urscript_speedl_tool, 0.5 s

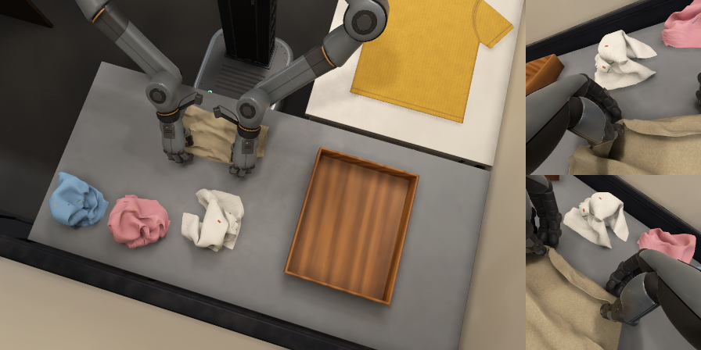R -226 1144 317, 19 98 -2, -13 0 -99, 24, tips 17 25 124, 25 66 125, 6 65 125, -14 63 121. L -88 1143 272, -28 96 -4, -9 2 100, 11, tips 17 -33 124, 25 -62 124, 6 -60 124, -13 -53 121. Base. Camera 1165, 0 98 20, 100 0 0

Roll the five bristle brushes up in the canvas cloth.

speedl(in_tool([0.002, 0.010, -0.001, 0.03, 0.00, 0.01]), a=5) # right
rq_move(239) # right
set_thumb([0.000, 0.015, 0.000]) # right
set_index([-0.001, -0.014, 0.000]) # right
set_middle([0.000, -0.018, 0.000]) # right
set_ring([0.000, -0.017, -0.001]) # right
speedl(in_tool([0.001, -0.008, -0.001, -0.02, 0.00, 0.00]), a=5) # left
rq_move(255) # left
set_thumb([0.000, -0.015, 0.000]) # left
set_index([-0.001, 0.012, 0.000]) # left
set_middle([0.000, 0.016, 0.000]) # left
set_ring([-0.001, 0.007, 0.001]) # left
set_base([0.000, 0.000, 0.000])
